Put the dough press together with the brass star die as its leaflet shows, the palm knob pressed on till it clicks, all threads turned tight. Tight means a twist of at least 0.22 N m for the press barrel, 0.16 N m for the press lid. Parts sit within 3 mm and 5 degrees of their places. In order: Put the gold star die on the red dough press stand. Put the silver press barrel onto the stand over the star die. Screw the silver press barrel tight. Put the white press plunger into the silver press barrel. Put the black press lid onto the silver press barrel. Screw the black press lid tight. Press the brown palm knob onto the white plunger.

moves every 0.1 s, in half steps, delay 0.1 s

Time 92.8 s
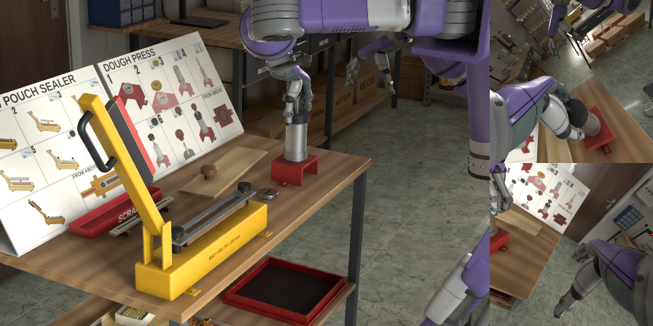C522 R579644745500600500418500557096t515488623i521606624m504606625r487607622e653645718 L530648698499600500457499410064t515492625i524414626m506414626r490460566e513571610

L504498500500442500500e504526474
L504502498499440498500e505556472
L498498501502436499500e509568476
L498502501501420502500e512582492
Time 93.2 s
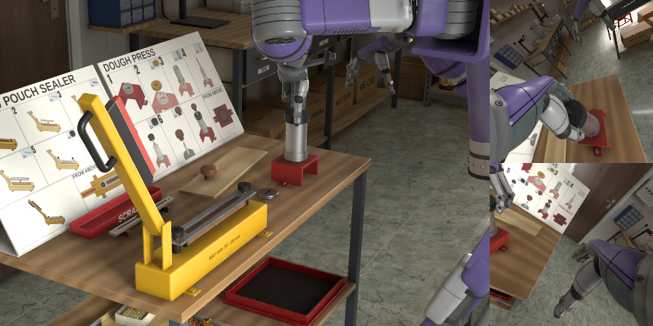C522 R579644745500600500418500557096t515488623i521606624m504606625r487607622e653645718 L531648698500600499498499400064t515492625i524414626m506414626r490460566e514575605

L498500501501402502500
L499500503501392502500
L499500503501392502500t500499500i500501500m500503500
L501500502501406502500t500494500i500504500m500505500e507540583
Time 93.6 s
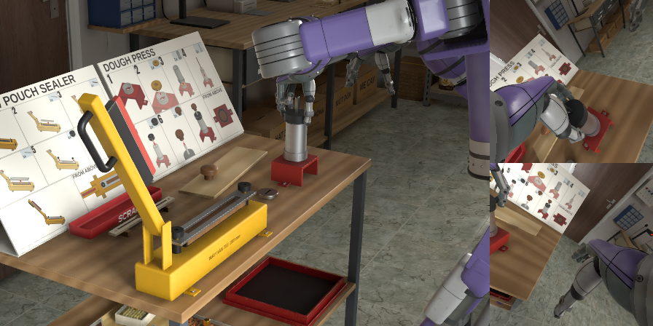C522 R579644745500600500418500557096t515488623i521606624m504606625r487607622e653645718 L530648698500600500562500422064t515492625i524414626m506414626r490460566e516590609

L503500501499428503500t500491500m500505500
L502500499498482501500t500497500i500504500m500505500
L500502500498538501500t500502500i500505500m500505500
L497502499498580501500i500505500m500501500e490462434
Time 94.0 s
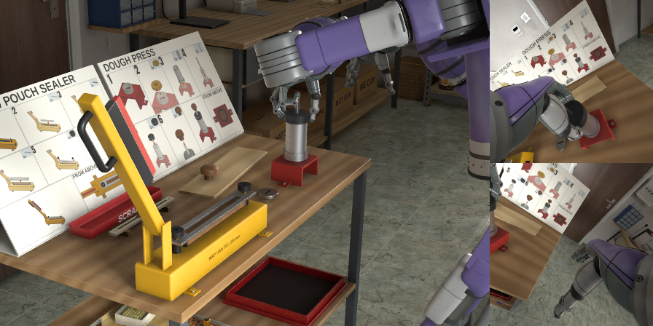C522 R579644745500600500418500557096t515488623i521606624m504606625r487607622e653645718 L530648698500600501591501459055t515488625i524418626m506419626r490460566e517596621

L500502500497602499500t500485498i499506499m500506498r500500499
L504502498497610499500t502466493i499512498m500513496r500500497
L504502498499612498500t503454486i498519496m500521493e495440450
L502500499501594497500t503458487i498520496r500500497
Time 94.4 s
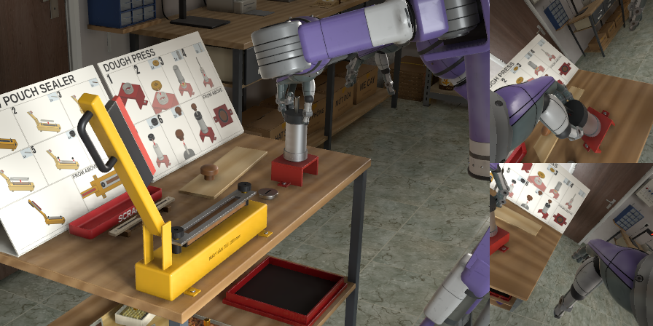C522 R579644745500600500418500557096t515488623i521606624m504606625r487607622e652645718 L530648698499600499544499410051t515487624i524420625m506421625r490459565e516588606

L500498500501580497500t503461489i498521496m500522494r500500497
L500498500502570499500t503466491i499518497m500519495e495462513
L500500500500566500500t502475495i499514498m500515497r500500497
L498500501500568500500t501482497i499510499m500511498
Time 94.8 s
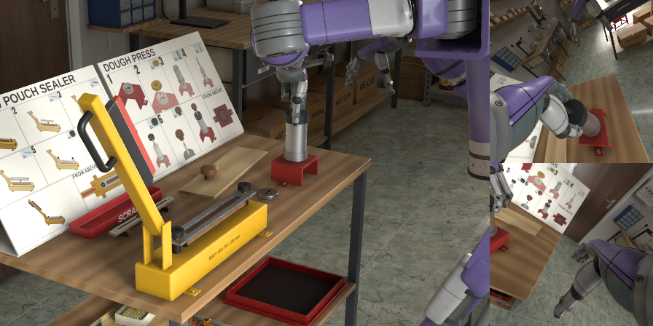C522 R579644745500600500418500557096t515488623i521606624m504606625r487607622e653645718 L530649698499600500483500402050t514486624i524420625m506421625r490459561e514577605

L500500500500568500500t500487498i499508499m500508498r500499497e496510530
L500500500500578500500t499491499i500506500m500506499
L500500500498596501500t499492500i500505500r500499498
L500500500497610499500t500487498i499508499m500509498r500499499e503522587
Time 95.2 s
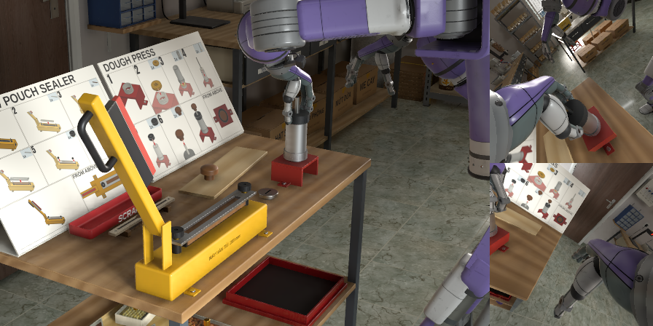C522 R579644745500600500418500557096t515488623i521606624m504606625r487607622e653645718 L530649698499600500436500423052t515487624i524420625m506421626r490459557e514579611

L497500499499612498500t501478496i499512498m500513497r500499500
L498500501500610500500t502467492i499517497m500518495e512504602
L500500500499610503500i499518497m500519495r500499500
L500500500499608503500t502469493m500518495e524492595
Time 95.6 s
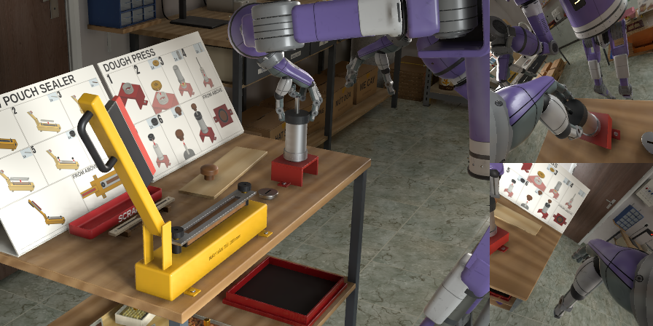C522 R579644745500600500418500557096t515488623i521606624m504606625r487607622e653645718 L530649698501600501400501496050t515486624i524420625m506421626r490458557e515582632

L498500501499610503500t502472494i498516498m500517496r500500499
L497500499499608503500t502475495i498513498m500514496
L497500499499610503500t501480497i499511499m500512498e525484559
L498500501499602503500t500490499i500506500m500506499
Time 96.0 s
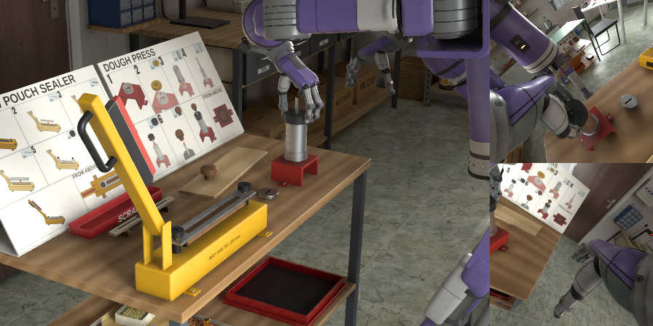C522 R579644745500600500418500557096t515488623i521606624m504606625r487607622e653645718 L530649698500600501428500569050t514486624i524420625m506421626r490457556e521582649

L498500501499584503500t500499500i501500500m500501500
L498500501501544502500t500501500i500499500m500500499
L498500501500484500500t500501500i500499500m500499500
L498500501500434500500t500502500i500499500m500499500e491506484
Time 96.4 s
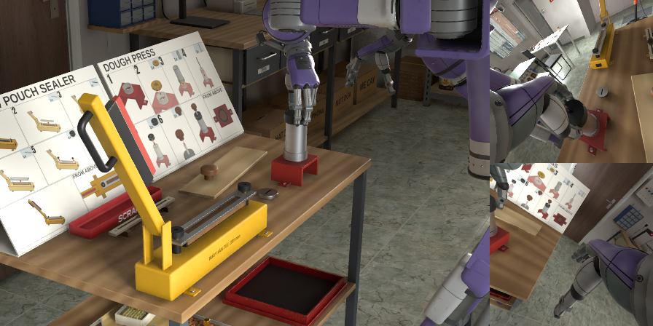C522 R579644745500600500418500557096t515488623i521606624m504606625r487607622e653645718 L530649698500600500479500598054t514488624i524418626m505419626r490457556e524579656

L500500500500406500500t501502500i500498500m500499500
L500500500501392502500t501506500i500494500m500495500r500501504
L499500498502388499500t501504500i499495500m501495499r500502506e474510433
L499500498502388499500i499498500m501497500r500502507
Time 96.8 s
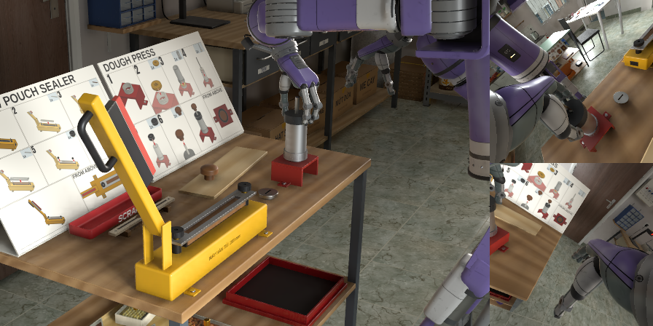C522 R579644745500600500418500557096t515488623i521606624m504606625r487607622e652646718 L530649699499600500426499567060t515491625i524415626m505416626r490458557e520581649

L499500498502388499500i500501500m501500500r500501505
L501502497502390499500t500499500i500502500m500501500r500500504e478502400
L500500500502392499500
L500500500502390499500e490488397
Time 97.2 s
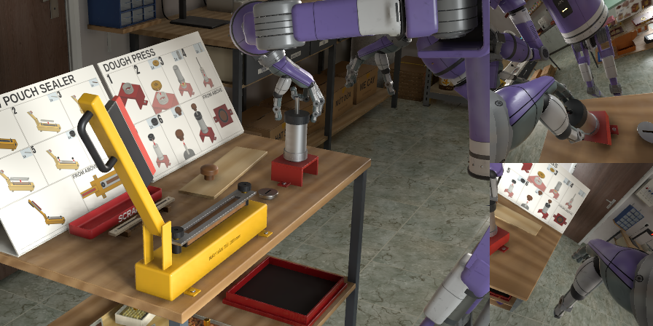C522 R579644745500600500418500557096t515488623i521606624m504606625r487607622e653645718 L530649698499600499400499491064t515493624i524414626m506413626r490460564e515582630

L502500499504392498500
L502498499504402500500e499466426
L502498499503418501500
L502500499502434499500
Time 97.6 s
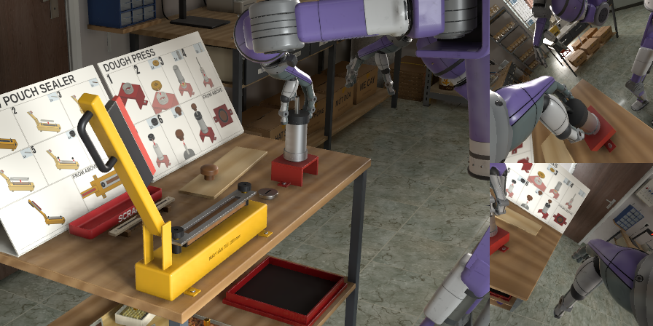C522 R579644745500600500418500557096t515488623i521606624m504606625r487607622e653645718 L530649698499600499438498422063t515492625i524414626m506414625r490459566e514578612

L504502498502438499500
L504498498502438499500e502496479
L504498500502438499500e504532476
L503500501502436499500e509560476
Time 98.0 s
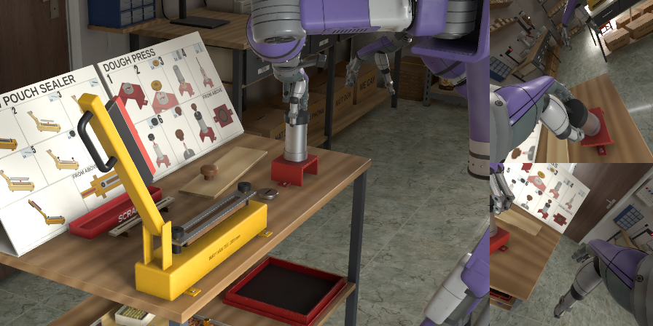C522 R579644745500600500418500557096t515488623i521606624m504606625r487607622e653645718 L530649698499600499481499402063t515492625i524414626m506414625r490459566e514573607

L498500501500426500500e512572488
L497502499500406500500
L498500501501394502500
L500498504501388502500
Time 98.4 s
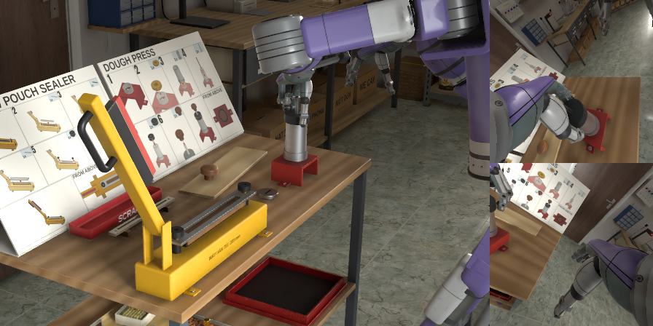C522 R579644745500600500418500557096t515488623i521606624m504606625r487607622e653645718 L530649698501600499537499407063t515492625i524414626m506414625r490459566e516587604

L502500504501396502500t500495500i500504500m500506500e508546584
L501500502499414503500t500490500i500510500m500511500
L500500500499444503500t500489500i500511500m500511500
L502502499498474501500t501491499i500502499m500502499r500500499
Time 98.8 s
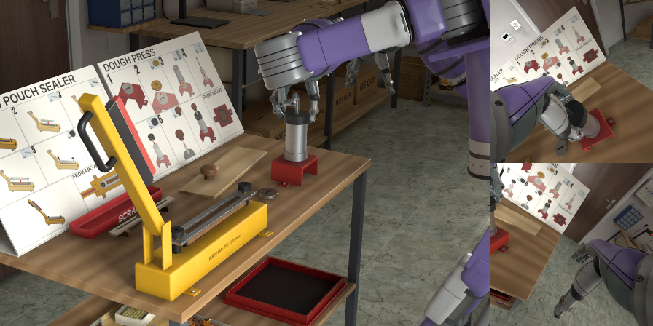C522 R579644745500600500418500557096t515488623i521606624m504606625r487607622e653645718 L530648698500600501590500457055t515489625i524419626m506419626r490459566e518597620

Lt503475496i499507499m500509497r500500497
Lt504460489i498516497m499517494
Lt504459488i498519497m499520494r500500497
L498502501498516501500t504456486i498523495m499524493r500500497
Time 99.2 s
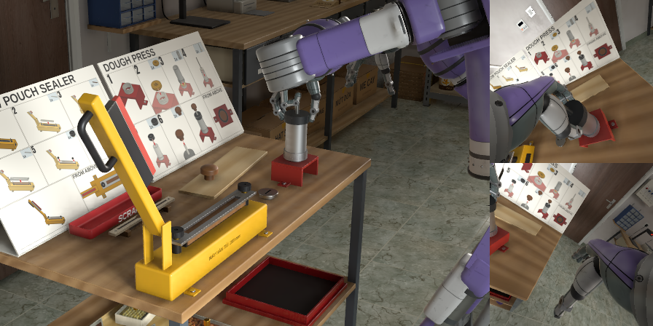C522 R579644745500600500418500557096t515488623i521606624m504606625r487607622e653645718 L531649698500600500595500468051t515486624i524420625m506420625r490459563e519599623

L497502499498542501500
L497502499499568498500t504456485r500500497e488466440
L497502499499588498500
L499502498500598500500m500522493r500499497
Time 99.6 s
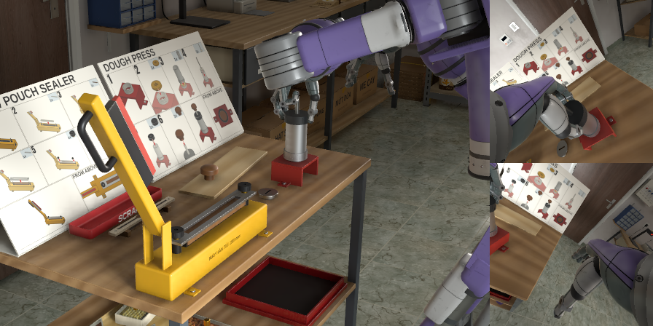C522 R579644745500600500418500557096t515488623i521606624m504606625r487607622e653645718 L530649698500600499582500443050t515486625i524422625m505421625r490459560e517595616

L499502498500604500500t503457486i498521496e497452435
L499504498501598497500t502459487i498520496m500521494r500499498
L499504498501584497500t502461488i498519496m500520494r500499499e492444486
L499502498501574497500t501464490i498517497m500518495e487434510
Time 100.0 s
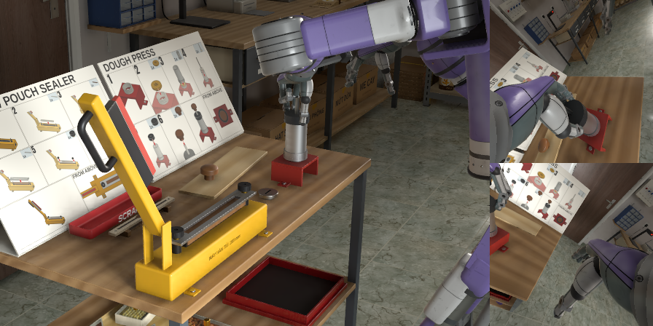C522 R579644745500600500418500557096t515488623i521606624m504606625r487607622e653645718 L530649698499600499523499403050t516486625i524421625m506421625r490458557e516585604

L497502499499570498500t501465490e489438523
L497502499500566500500t502466491
L496502500500566500500t501465491
L496502500500572500500t501464490
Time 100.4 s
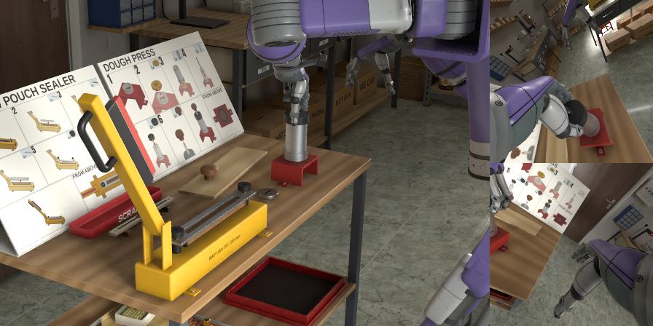C522 R579644745500600500418500557096t515488623i521606624m504606625r487607622e652646718 L530649698499600499470499405050t516486625i524421625m506421625r490457556e514574607

L497502499500582500500t501463490i498519497m500519495
L498502501499586498500t501462489m500520495e501526555
L498502501499576498500t501460488i498521496m500522494
L498502501499562498500t501459487
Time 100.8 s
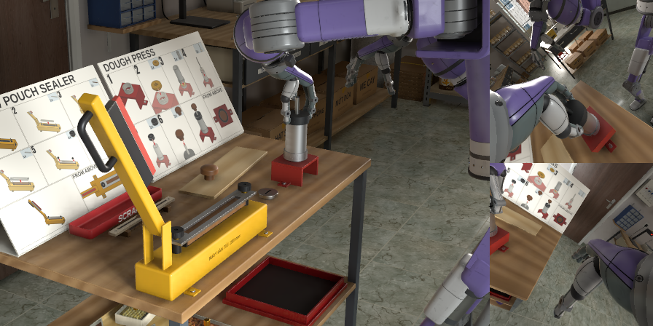C522 R579644745500600500418500557096t515488623i521606624m504606625r487607622e653645718 L530649698499600499422499437050t516486624i524421625m506420625r490457556e514580616

L498502501500550500500
L498502501500542500500t502460488e503500540
L498502501500538500500
L499502503500538500500
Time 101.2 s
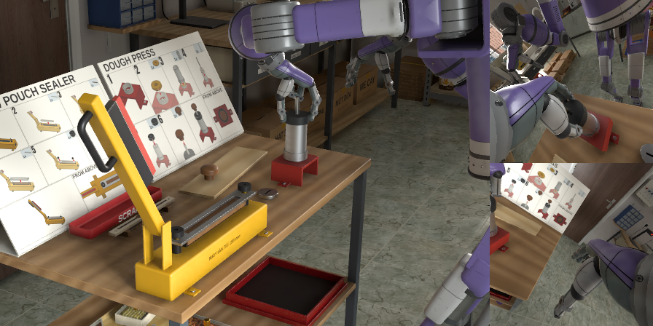C522 R579644745500600500418500557096t515488623i521606624m504606625r487607622e653645718 L530649698500600500404500471050t515485624i525421625m507420625r490457556e514582625

L498502501500538500500t502462489i497520496m499521494
L498502501500538500500
L498502501498538501500
L498502501498534501500t500460488i499521496m500522494
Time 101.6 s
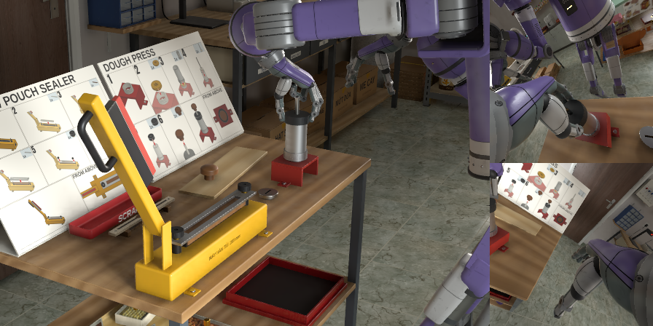C522 R579644745500600500418500557096t515488623i521606624m504606625r487607622e653645718 L530649698500600500400500498050t517485624i523420625m506420625r490457556e516582632

L498502501500524500500t500459487i499522496m500522493
L500502500500518500500e503494516
L500502500500514500500
L500500500500496500500t498459487
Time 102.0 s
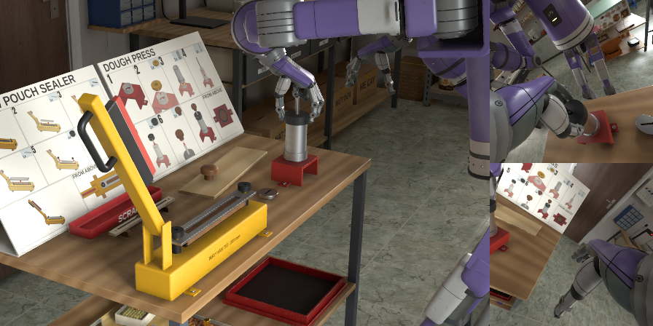C522 R579644745500600500418500557096t515488623i521606624m504606625r487607622e653645718 L530649698500600500401500517050t518485625i524421625m506421625r490457556e517582637

L499500498500492500500
hold
hold
hold
L498500501500510500500t499461488i498520496m500521494
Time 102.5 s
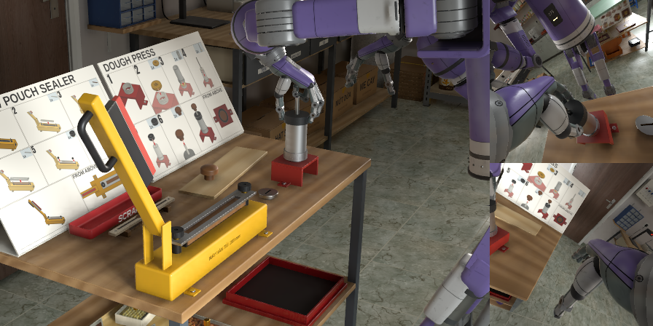C522 R579644745500600500418500557096t515488623i521606624m504606625r487607622e653645718 L530649698500600499401500514050t516486624i524421625m506421625r490457556e516582637

L498500501500518500500
L500500500500500500500
Lt498462489m500520494
hold
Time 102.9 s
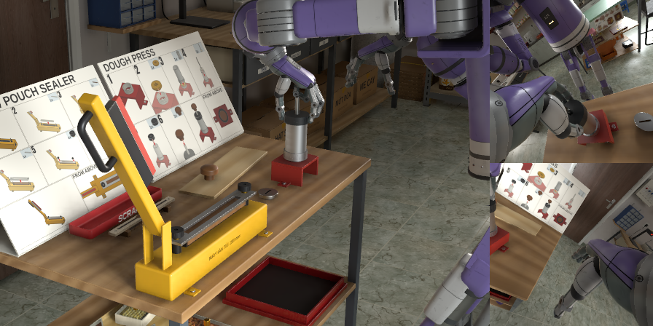C522 R579644745500600500418500557096t515488623i521606624m504606625r487607622e653645718 L530649698500600499402500518050t516486624i524421625m506421625r490457556e517582638

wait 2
Lt500464490i498518496m500520494
Lt499482497i499509499m500510498
L501496502t500501500i500500501m500500501
L501492502i500499500m500499500
L498484501t500501500i500499500m500499500
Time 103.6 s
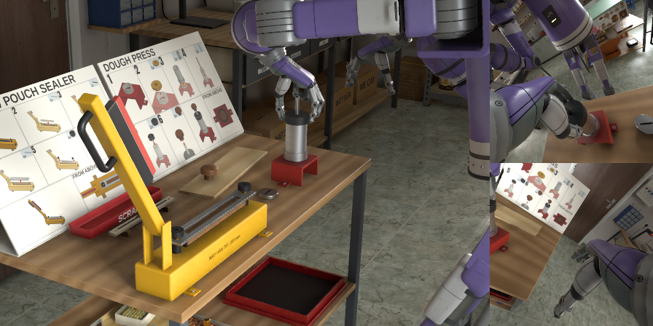C522 R579644745500600500418500557096t515488623i521606624m504606625r487607622e653645718 L530649698500600499401500517052t515487624i524420626m506420626r490457556e517582637

L498470501500500500500t500501499i500498499m500498499
L497460499500496500500t500503500i500497500m500497500
L492446497500488500500t500509500i500492500m500492500r500501504
L480438496500478500500i500492500m500492500r500501505e491464476
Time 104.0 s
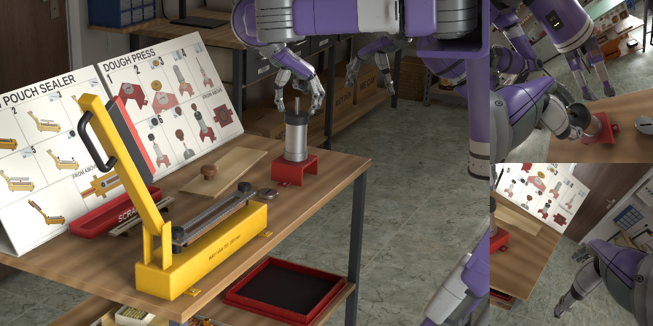C522 R579644745500600500418500557096t515488623i521606624m504606625r487607622e653645718 L530643698500600500401500516057t515489624i524417625m506417626r490457556e516580636

L464442494500466500500t500505500i500496500m500496500r500501505
L447454491499456498500t501500500i500501500m500501500r500501505
L438476489499450498500t500499500i500501500r500501505
L435498488500446500500t500497500i500502500m500502500
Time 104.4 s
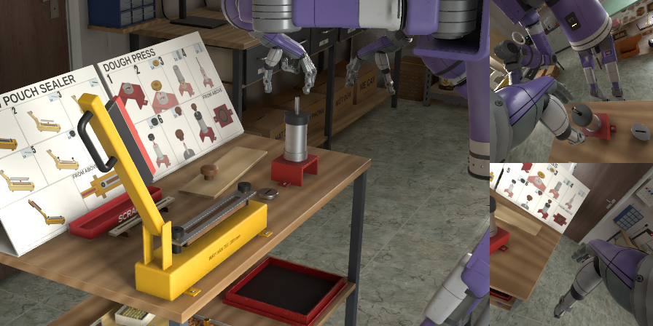C522 R579644745500600500418500557096t515488623i521606624m504606625r487607622e653645718 L523631697500600499400500492070t515496624i524411626m506410626r490459562e514574629

L438514489500442500500t500495500m500502499e497502455
L443520491500442500500t501485500i499506500m500506499r500500498e498502457
L447524491501442502500t500499500i499500500m500501500r500500501e500506456
L452530491501442502500t500489499i500507499m500507499r500500499e500510456
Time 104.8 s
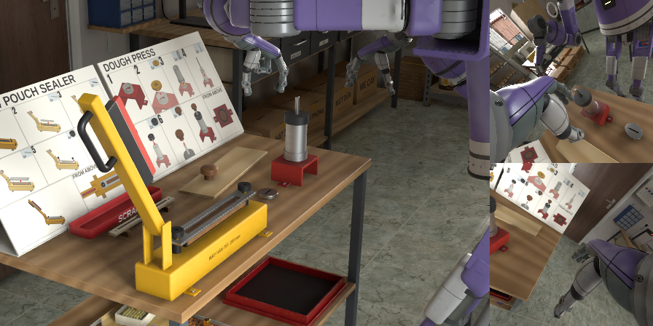C522 R579644745500600500418500557096t515488623i521606624m504606625r487607622e653645718 L509632695501600499413500451060t515489624i524414626m506414625r490460565e513574620

L453530493501442502500t499503500i501502500m500501500r500500501e501508460
L455536492500442500500t500502500m500502500e503510463
L457534493503442501500i500500501e504508465
L459540492501442502500t500501500i500501500m500501500e505508467
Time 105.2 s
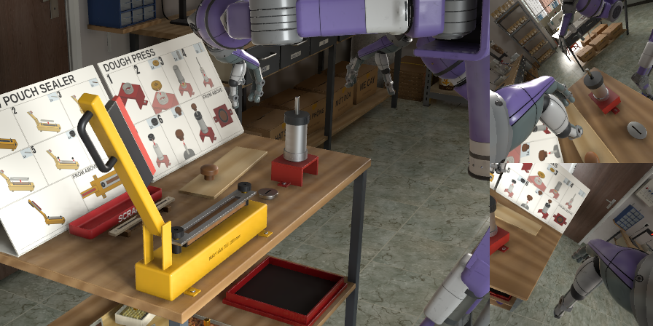C522 R579644745500600500418500557096t515488623i521606624m504606625r487607622e652645718 L499639693501600499442500418054t515487624i524418625m506418625r490460566e513576612

L459544492501442502500e504506474
L459546492500444500500
L459552492500444500500
L464558493501448502500
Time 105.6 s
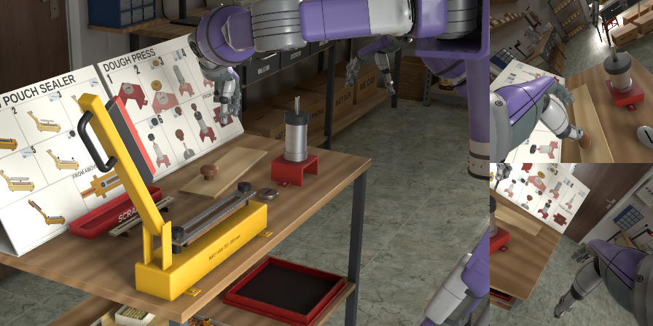C522 R579644745500600500418500557096t515488623i521606624m504606625r487607622e653645718 L489648692501600500483500401054t515488624i524419625m506418625r490460566e514577607

L466562494501454502500
L470562496501462502500e499510516
L479558497501474502500e498512521
L486552498501484502500
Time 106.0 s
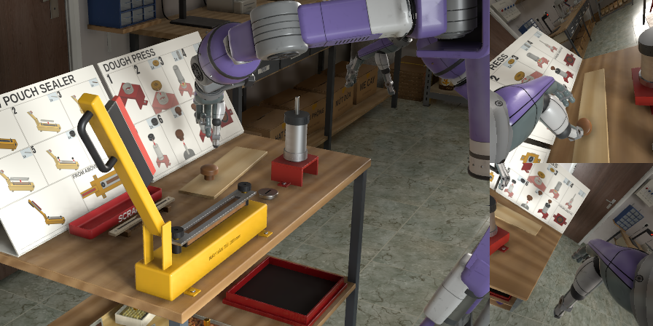C522 R579644745500600500418500557096t515488623i521606624m504606625r487607622e653645718 L482661690501600500518500402054t515488624i524419625m506418625r490460566e514580608

L493540499
L497530499498498501500
L498514501
L500508500
